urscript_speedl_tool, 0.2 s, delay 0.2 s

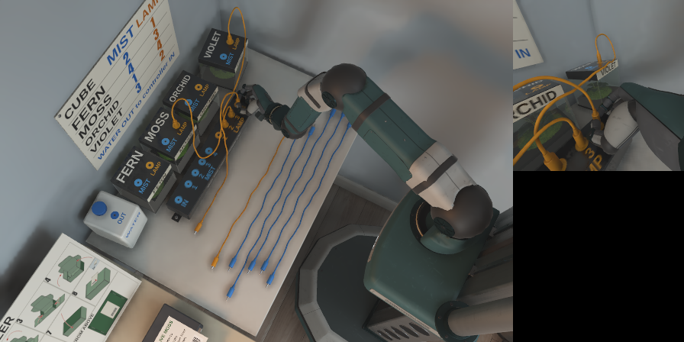R -41 1309 745, -81 58 10, 7 -6 100, 2, tips 18 34 107, 19 57 108, 6 45 62. Base. Camera 1361, 1 93 37, 100 -2 0

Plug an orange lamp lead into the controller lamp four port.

speedl(in_tool([-0.015, -0.002, 0.011, 0.00, 0.00, 0.00]), a=5)
rq_move(255)
set_thumb([0.000, 0.000, 0.000])
set_index([0.000, 0.000, 0.000])
set_middle([0.000, 0.000, 0.000])
set_base([0.000, 0.000, 0.00])
